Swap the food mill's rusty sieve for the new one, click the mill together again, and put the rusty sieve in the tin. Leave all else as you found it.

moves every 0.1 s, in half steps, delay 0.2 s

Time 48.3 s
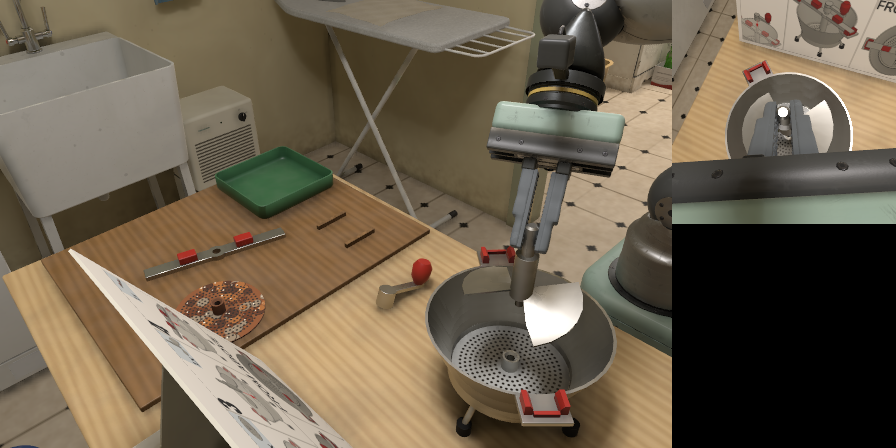C535 R540582348471574439409500542011e646538371

R502580500
R502574500
R502554500
R502534500
R500524502
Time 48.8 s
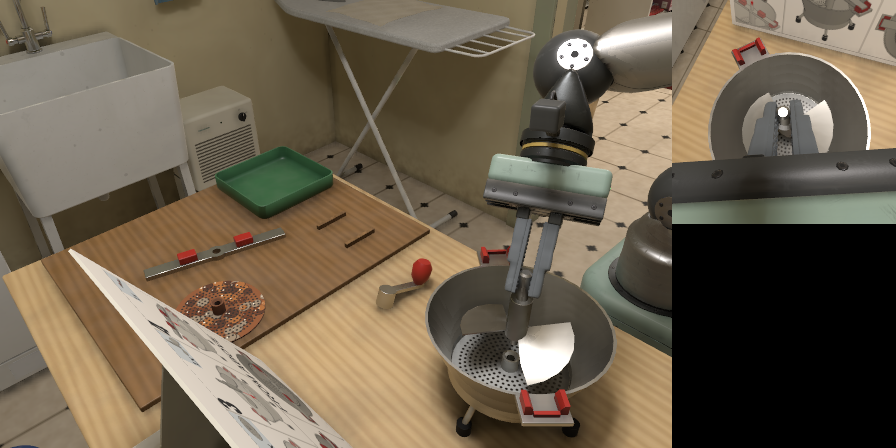C535 R540598348471574439409500542011e645539370

R500520500
R500512502
hold
hold
R500502500502500498539
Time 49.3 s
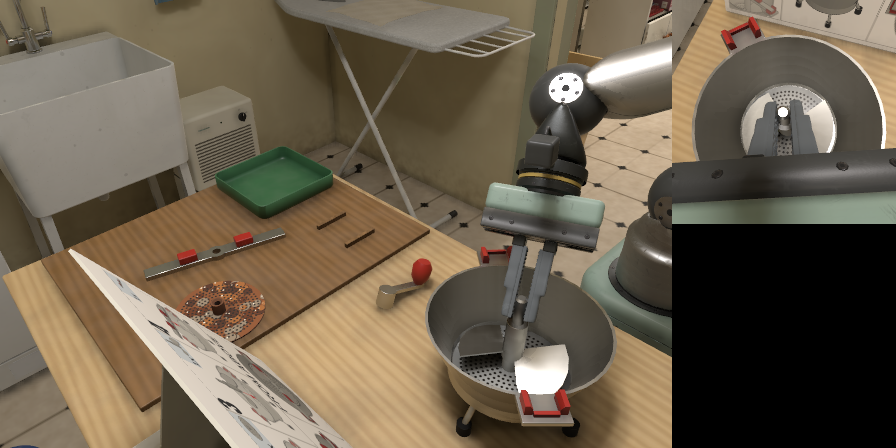C535 R540605348471574439409500542011e644538370

hold
R500500500500500500500
hold
hold
hold
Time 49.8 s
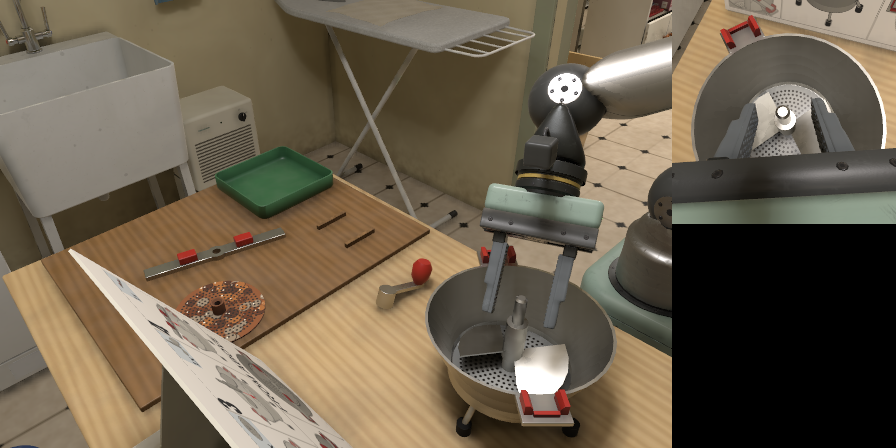C535 R540605348472574439409500542050e644538370

R497470514500502500496
R491442533500504500500
R467442548500508500500
R437460556500512500500
R418478560500516500500
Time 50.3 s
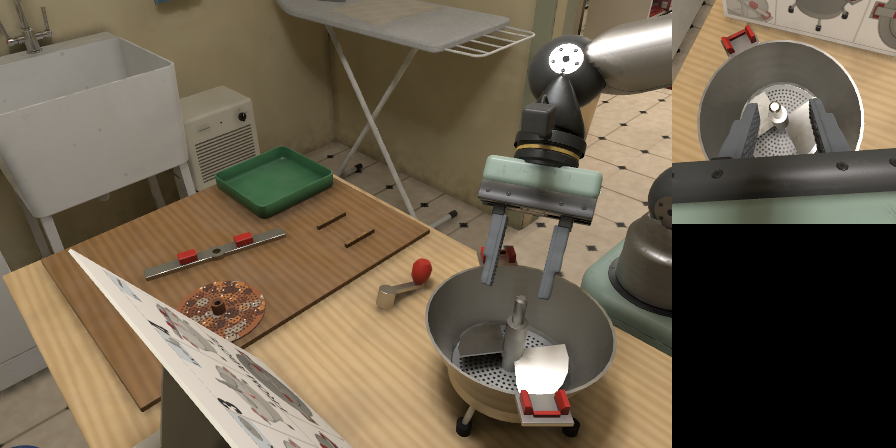C535 R539597353470574440410500544046e644538371

R414490559500518500500
R413500555500518500500
R411508554500518500500
R409512554500518502500
R409514554502516502500
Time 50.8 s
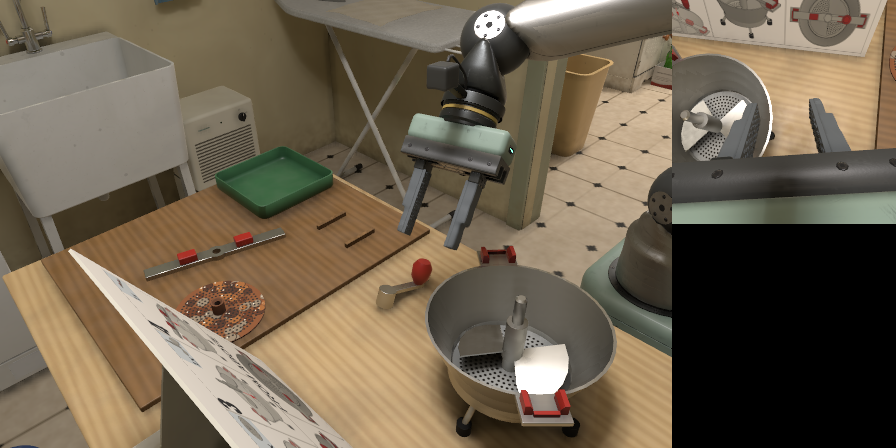C535 R517593369462574445418501558046e627532378

R409516550502516500500
R408520550500518500500e415518488
R409524550500518502500e414530473
R410526548500518502500e411536475
R410526548500518500500e412540481
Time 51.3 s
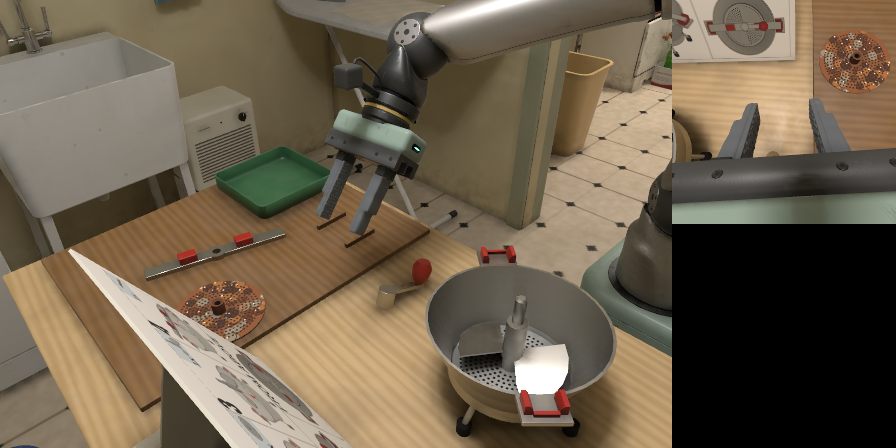C535 R492597384454575452428500570046e605532383

R408528548500518500500e413544487
R408530548500518502500e414548492
R410530546500518502500e417550497
R410532546500518500500e420552503
R410534546500518500500e422554510
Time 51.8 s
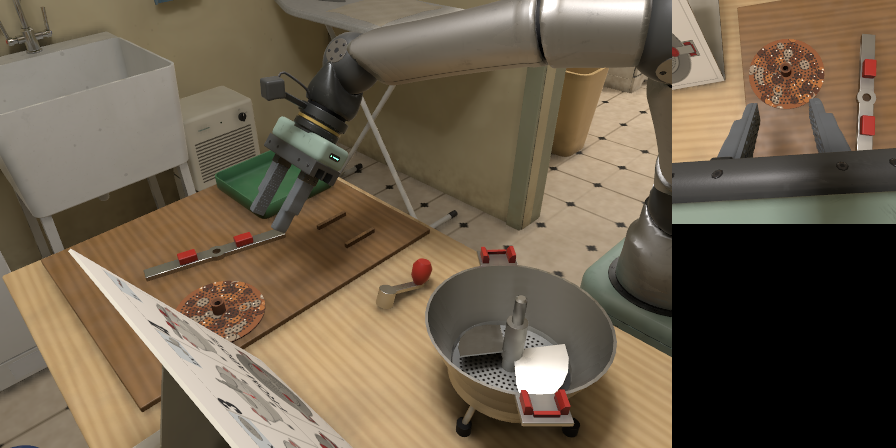C535 R467604397446574460441500580046e580543380

R411536544500518502500e425558515
R415536543500516502500e430558520
R429536536502512500500e440552520
R447532526500510500500e456540515
R471518512500506502500
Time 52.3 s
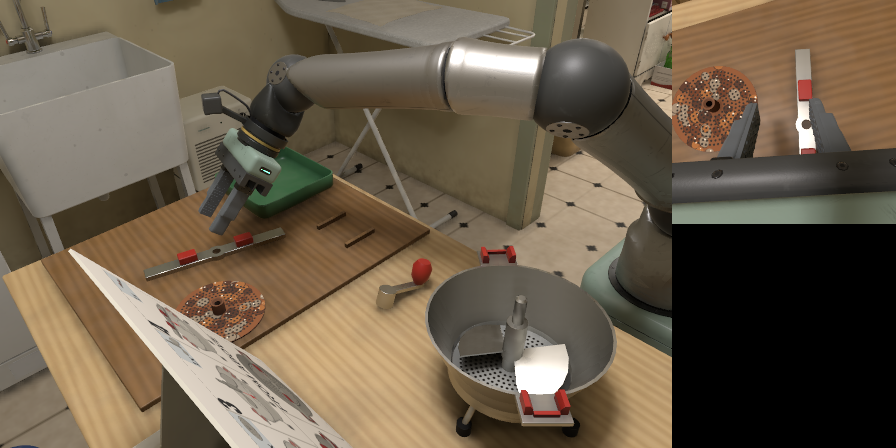C535 R444613410441575469454500589046e559558384

hold
hold
hold
R487528493
R476554487500500500487
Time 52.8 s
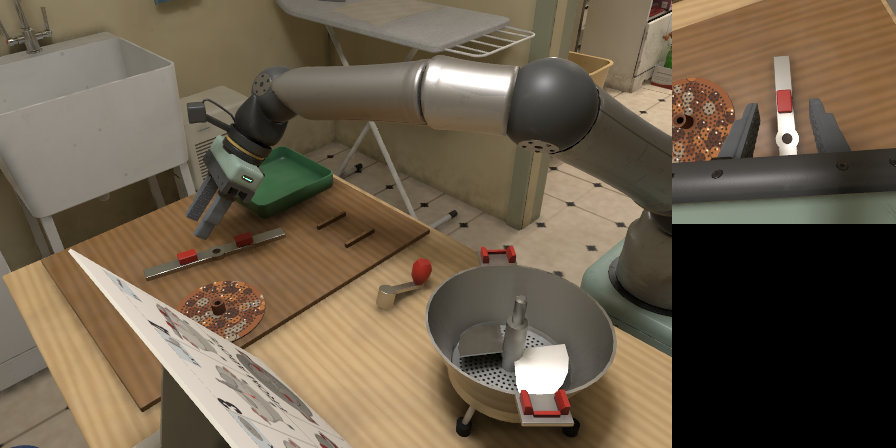C535 R439616413440574471457500590046e553563386

R474558486
R482540490
R489522494500500500500
R497508497
hold
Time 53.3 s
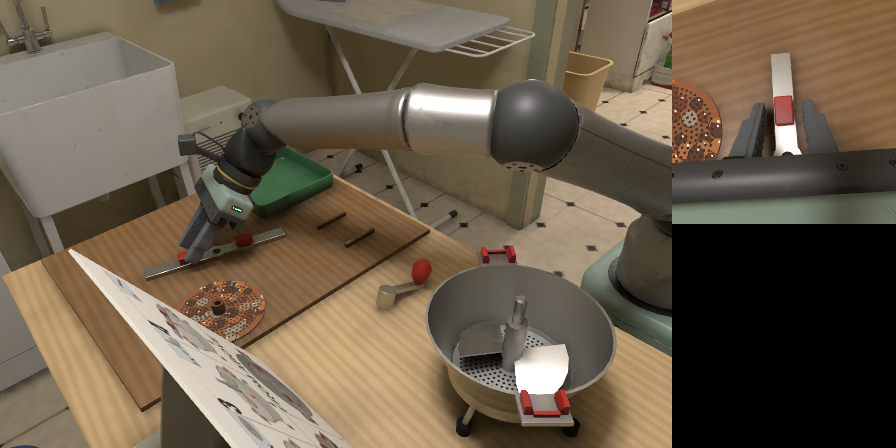C535 R434627410440574471457500590033e549569386

hold
hold
hold
R500500500500500500467
hold
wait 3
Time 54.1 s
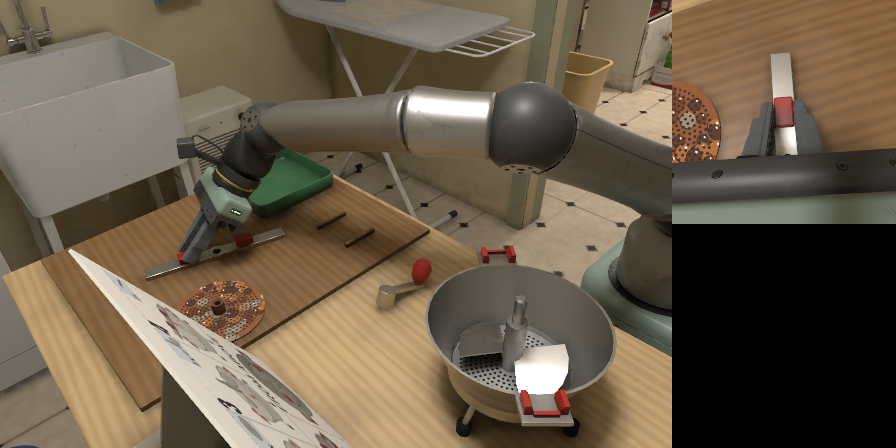C535 R433628410440574471457500590017e548570386

hold
R517474489500498500500e515486489
R536448477500496500500e533466480
R557442461500488500500e550450478
R574452450500478500500e558444480
R584460442500474500500e563442481
R586464441500472498500e565444485
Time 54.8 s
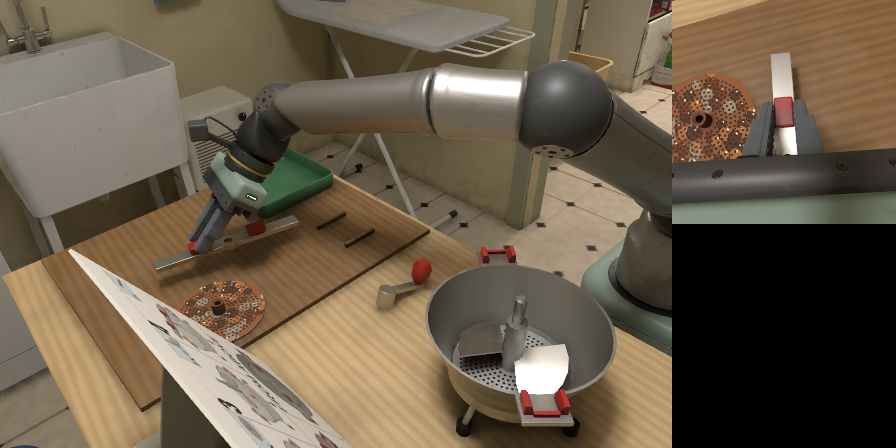C535 R443618404442574467451500587017e555563383

R588468441500472498500e566448490
R588468441500472498500e567452492
R588470441500472498500e568454496
R588472441500472500500e569454503
R591474440500472500500e572456507
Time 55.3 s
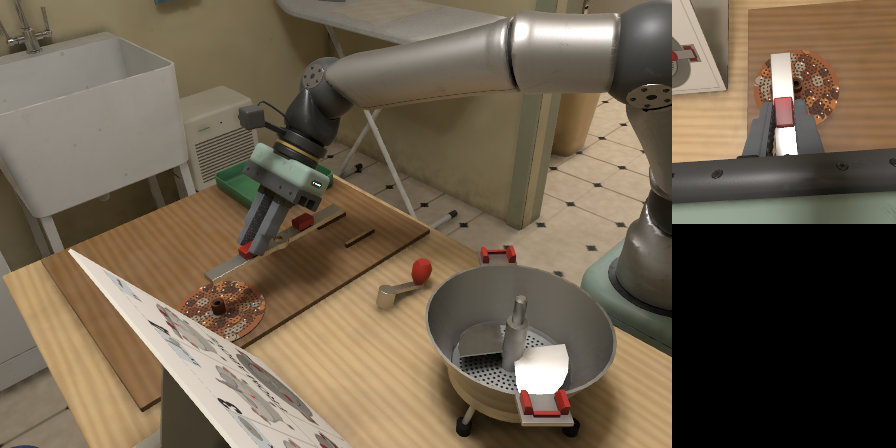C535 R466609387452574453430500572017e573548378

R591474440500472498500e571460511
R590474442500472498500e570462517
R590476442500472500500e571464523
R591476440500472500500e569466531
R592476442500472498500e566468537
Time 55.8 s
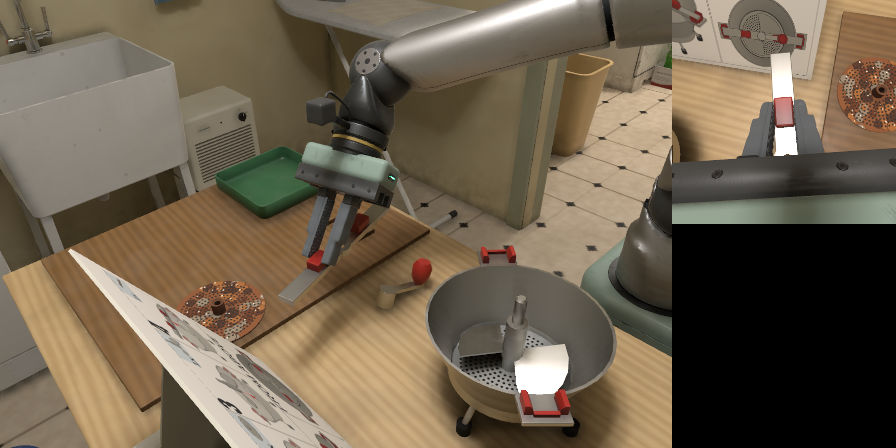C535 R491602371465574443414500552017e593536380

R592478442500472498500e562470544
R591478440500472500500e559472551
R592478442500472500500e553476560
R592480444500474500500e542476583
R580484450500476500500e529482574
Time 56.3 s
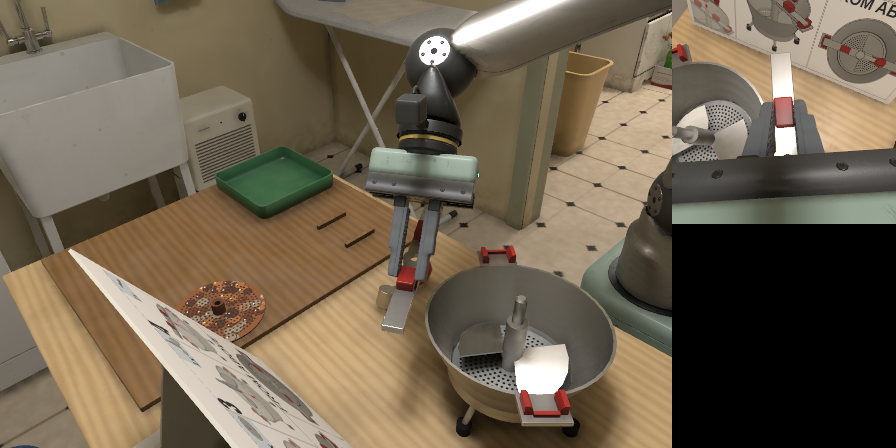C535 R515596354481574436404499528017e612527391

R573486456500478498500e531496517
R566488457500480498500e541504472
R564492459500484500500
R547496469498488500500
R526498485
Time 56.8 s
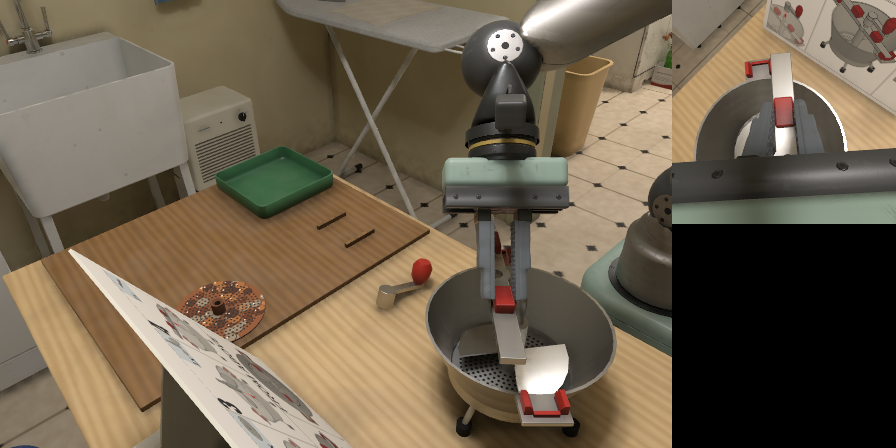C535 R536592341495574433400500508017e623524400

hold
hold
hold
R500512500
R500526500
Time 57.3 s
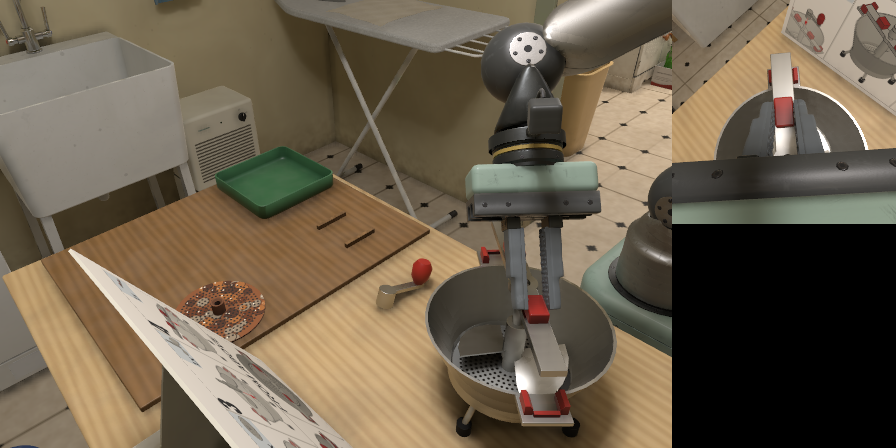C535 R541592338497574432400500504017e627525397

R500532500
R500530500
R500530500
R498530500
R498526498e483498515
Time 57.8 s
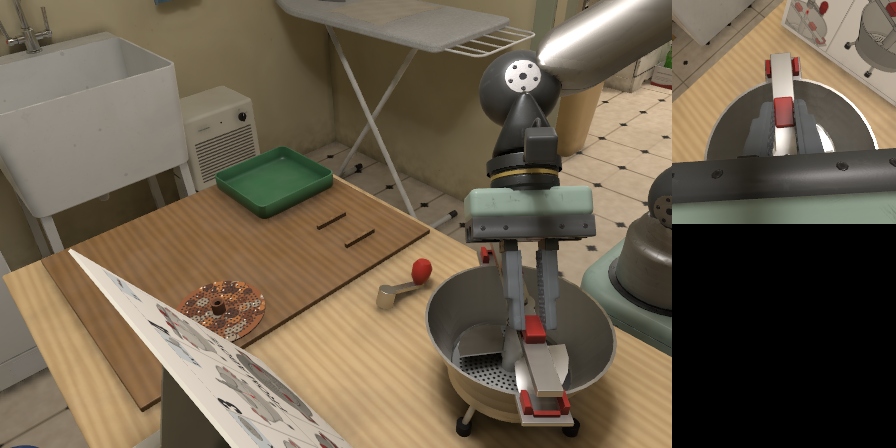C535 R541599338497574432400500504017e625525399

R498522498e485498511
R501520496e489500502
R499526494e493502496
R499526494e496504491
hold
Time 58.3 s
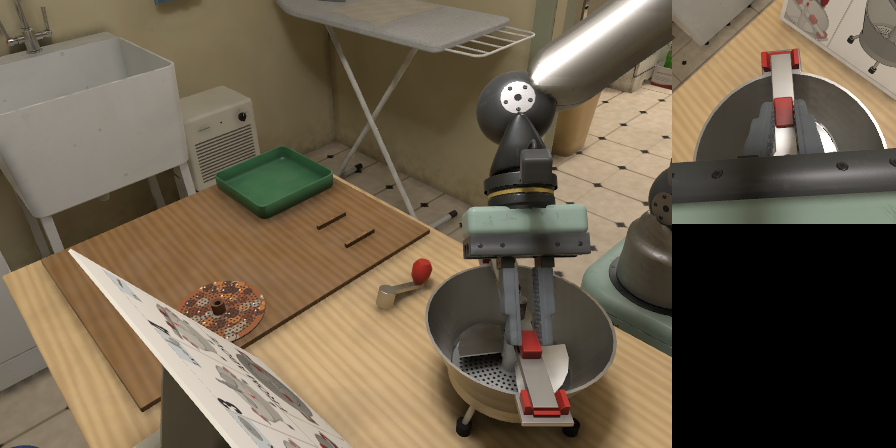C535 R540603337498573431400500504017e621524402

hold
R500510498
R500498502
R500496502
hold
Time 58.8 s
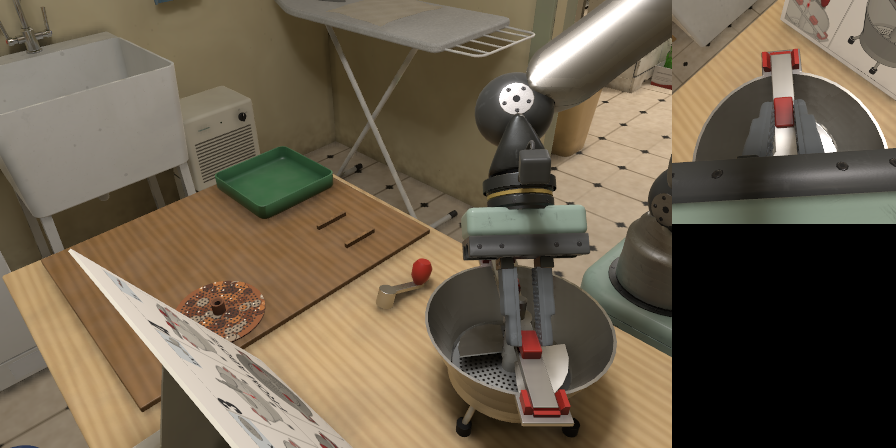C535 R540603337498573431400500503017e620524404

hold
R500498502502500500529
R500500502
hold
hold
hold
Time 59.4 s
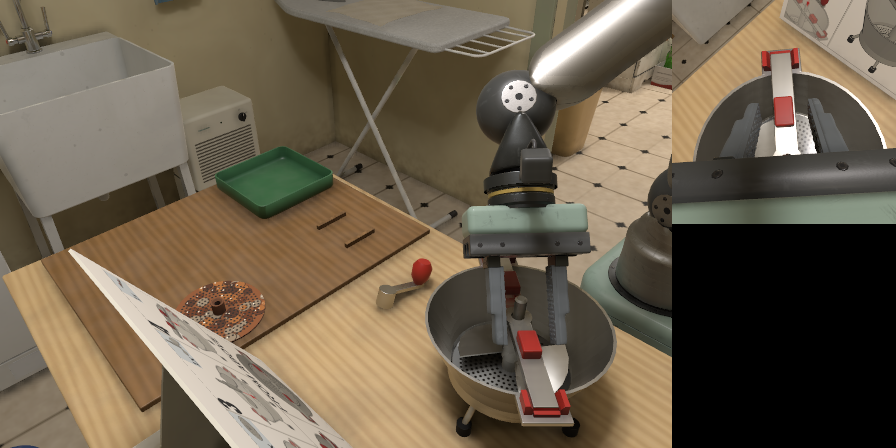C535 R540603338498574432400500504046e620524405

R496474520500504500509e528504475
R492446539500506500500e549508451
R485448552498516502500e552512450
R470468565495530503500e543512460
R464486572493536503500
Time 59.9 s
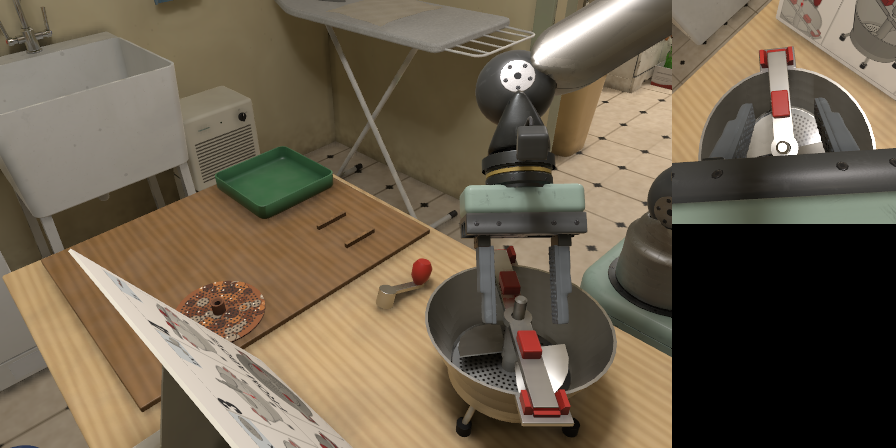C535 R540597342496574433400500506055e626525399

R460502573493536503500
R457514575493536503500
R458522573493536505500
R459530569495536505500e493498503
R459534569495538503500e488496510
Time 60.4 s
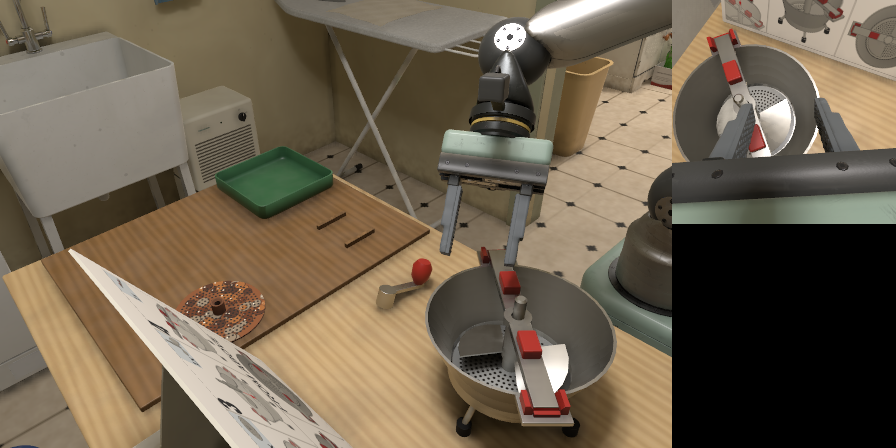C535 R530594361472569434407498537055e632527391

R460538565493538503500e483496513
R460544563493536503500e479494520
R463552560495536503500e476492528
R468556553495536505500e472490537
R478554538495530503500e472490543
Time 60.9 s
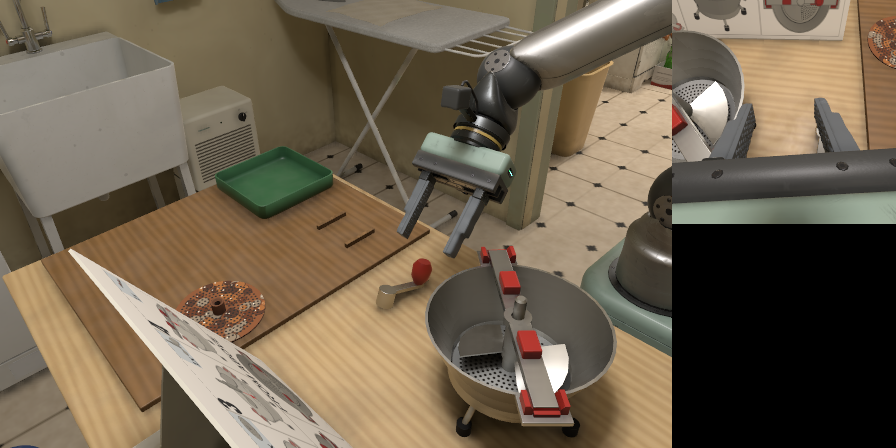C535 R519604380449564443425499567055e628526395

R487550524498520502500e472492545
R494532511500510502500e482496529
Re496498509
hold
hold
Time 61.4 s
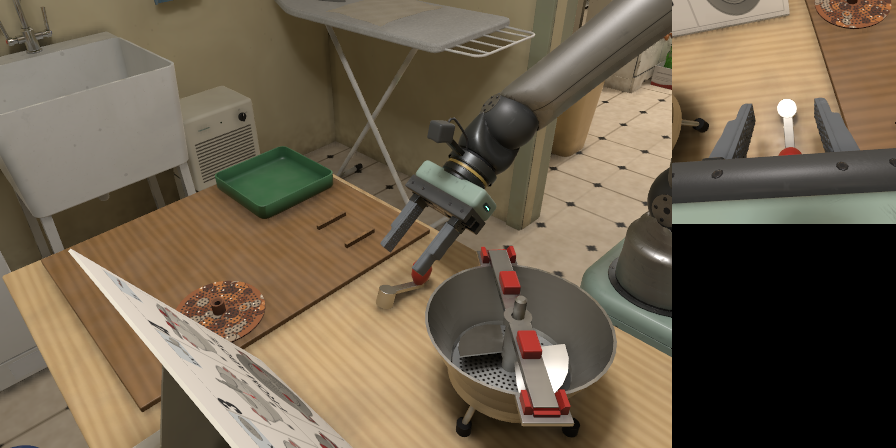C535 R514617389435561454442500582055e621524406

R493518494
R484538490
R478546489
R479546485500500500484
R483540486
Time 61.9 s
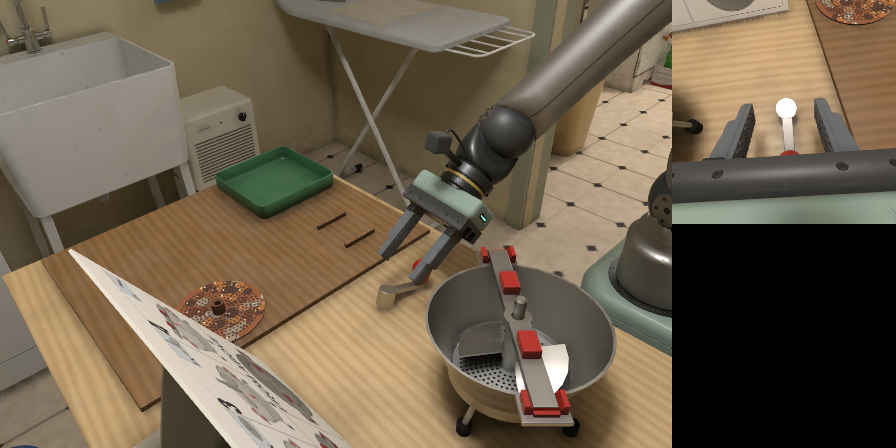C535 R512621388435561455443500582055e616523416

R488528489
R493512494
hold
R500500500
R500500500500500498500
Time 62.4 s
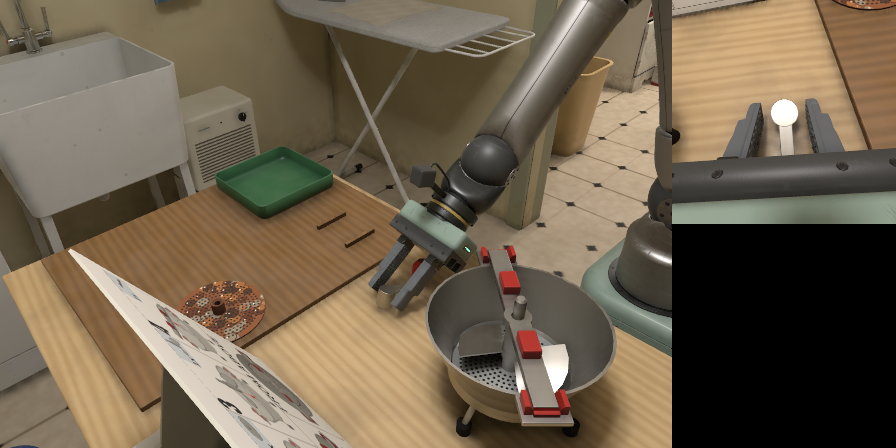C535 R508630385435561454442500582039e602527433

hold
hold
hold
R500500500500500500461
hold
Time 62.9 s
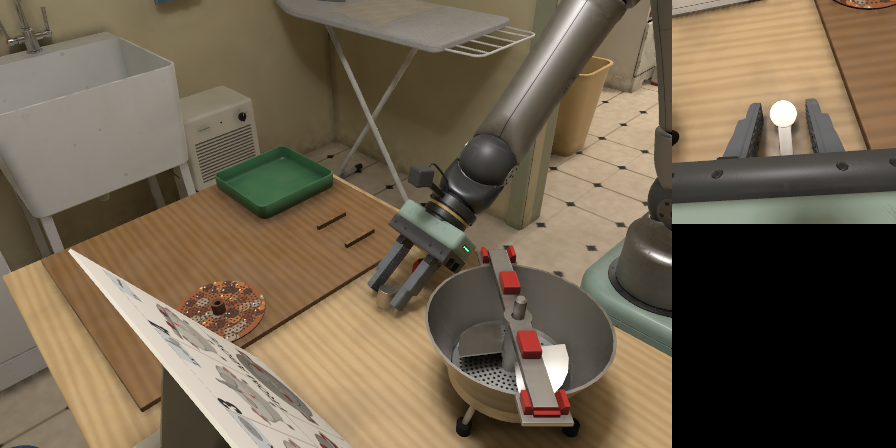C535 R508630385436562455443500582039e602527434

hold
hold
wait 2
R503466497500498502500e535488469
R506434493500496502500e569478435
R511428488504488499500
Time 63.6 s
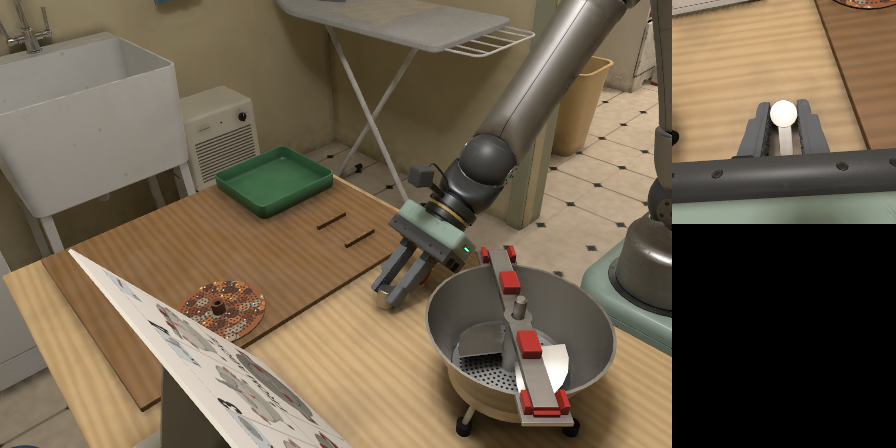C535 R508629385436561454442500582023e602527434

R514438483507476495500
R524446474510470492500
R532446466510468492500
R537444459511464494500
R543448454511462494500
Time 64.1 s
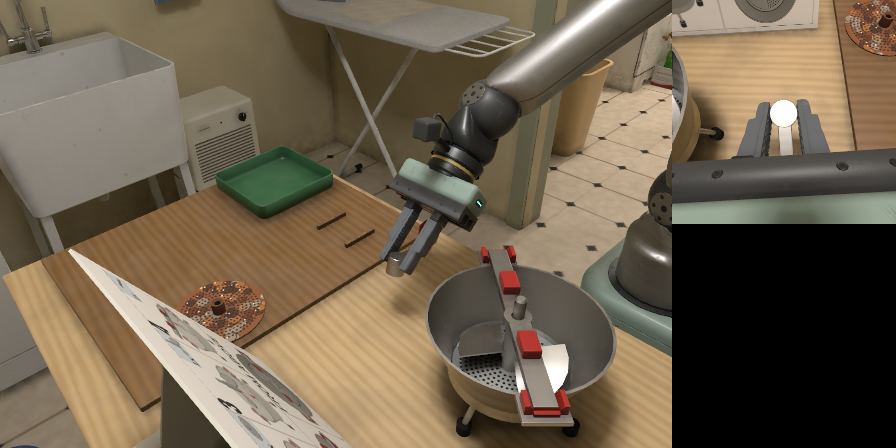C535 R512612380447566447428498570023e618523408

R545454450509464494500
R548458447509464494500e521506480
R551464443509462494500
R551468443509462494500
R551472441509462494500
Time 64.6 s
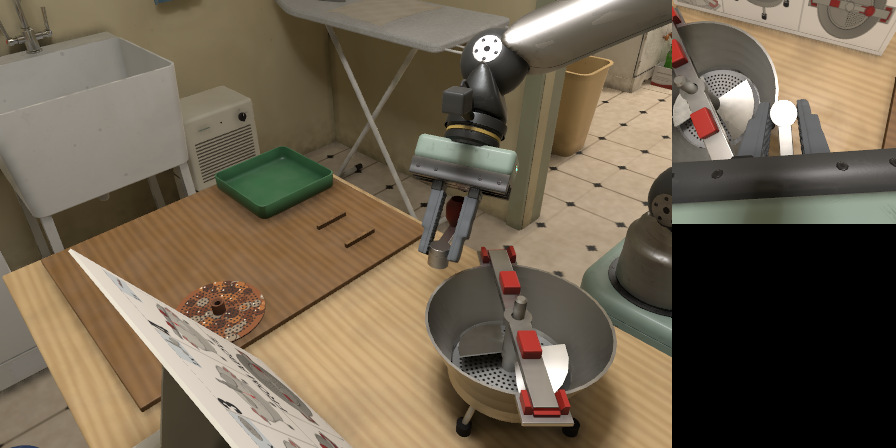C535 R524599367470575441409496542023e627526392

R553478442509462494500
R551486445509466496500
R545494450507474495500e505500503
R534500464505482497500
R516500483
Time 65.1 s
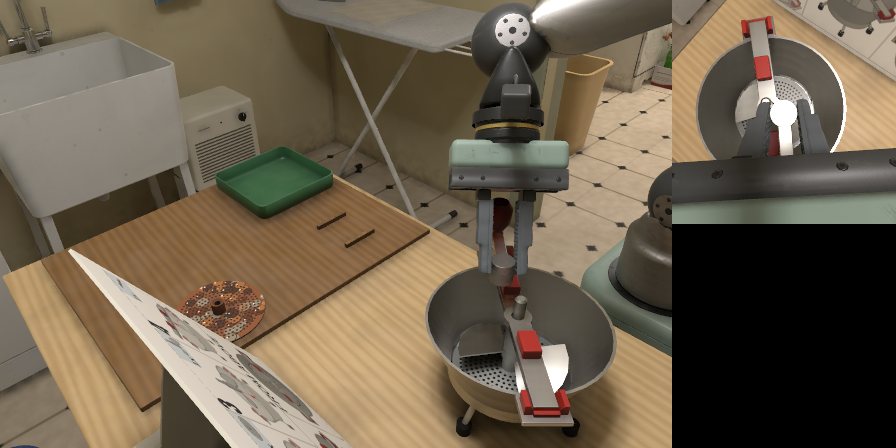C535 R538593352494582442400499509023e630527390

hold
hold
hold
hold
R500512502
R500522502
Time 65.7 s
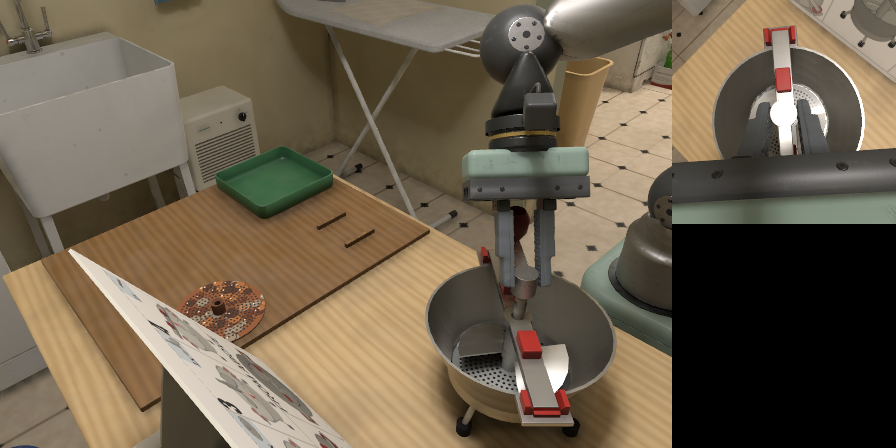C535 R541594348498582443400500504023e631527390

R500524500
R500524500
R500522500
R500520498
R501518496
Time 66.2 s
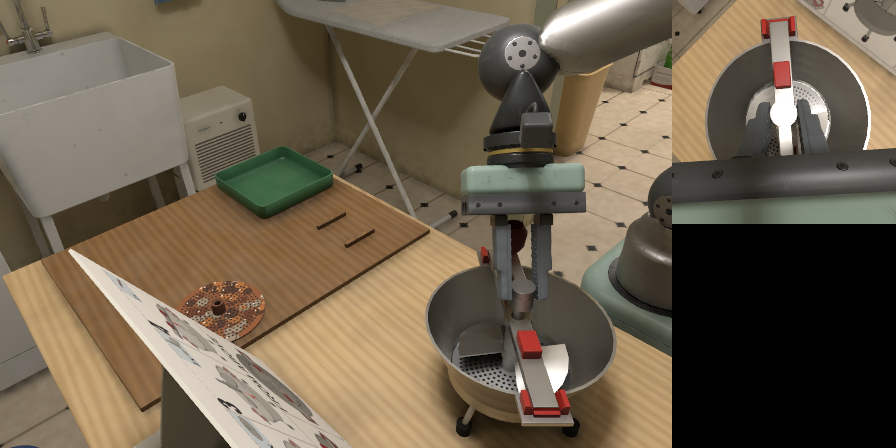C535 R541599348498582443400500504023e629527391

R499524494
hold
R501522496
hold
hold
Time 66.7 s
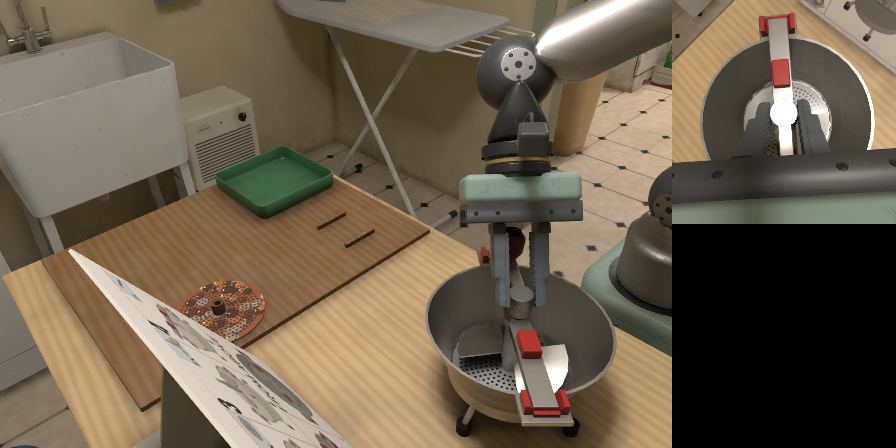C535 R541600348498581442400500504023e628527392

R502508498
R502496500
R502492502
hold
hold
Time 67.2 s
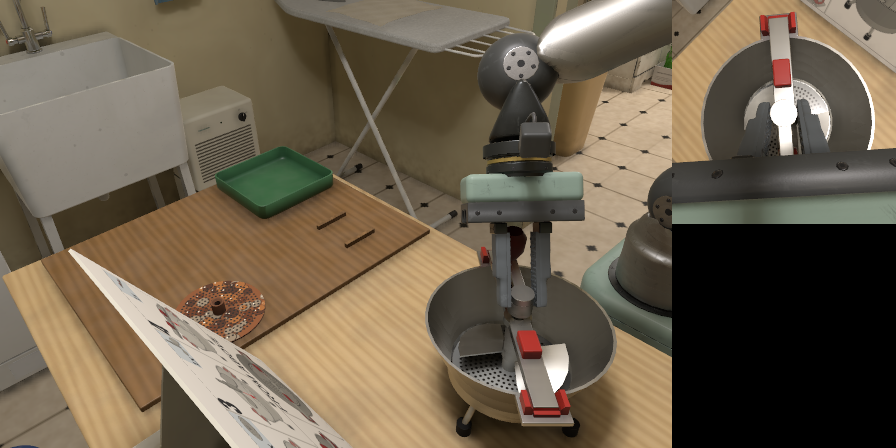C535 R541600348498582443400500504023e629527391

R500498502500498500532
R500500502
R500502502
hold
hold
